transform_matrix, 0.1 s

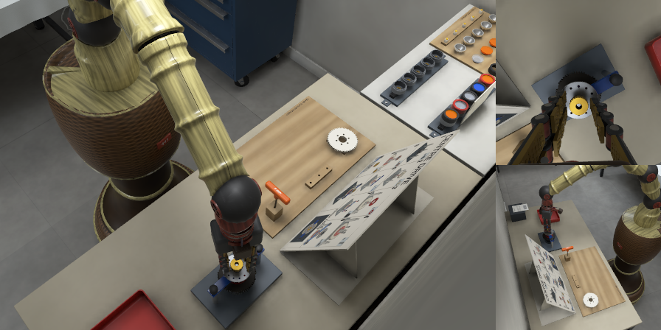R 678 -230 133, 0 -1 -100, -59 -81 1, 36. Base. Camera 908 -507 1039, -34 45 -83, 79 61 1
matrix: 0.809 -0.588 0.001 0.678 -0.588 -0.809 -0.007 -0.230 0.005 0.005 -1.000 0.133; gripper: 0.036
base: 0.000 0.000 0.000

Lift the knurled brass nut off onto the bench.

matrix: 0.810 -0.586 0.002 0.679 -0.586 -0.810 -0.008 -0.230 0.006 0.005 -1.000 0.133; gripper: 0.000
